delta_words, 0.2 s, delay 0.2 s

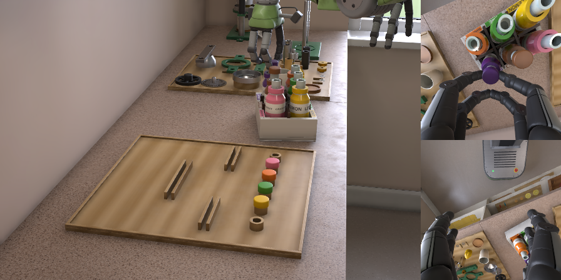R 446 371 1483, 0 100 0, -57 0 -82, 126, tips 18 -74 147, 18 74 147, -18 74 147, -18 -74 147. L 140 442 1499, 1 100 0, -51 1 -86, 20, tips 18 17 144, 18 -19 145, -18 -5 140, -18 4 140. Base. Camera 591, 0 40 92, 100 0 0

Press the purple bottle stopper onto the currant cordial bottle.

R left 1 away 1 tipaway 0 L down 4 near 1 tipaway 0 open 4t500503500i500498501m500499501r500501500 B500500500
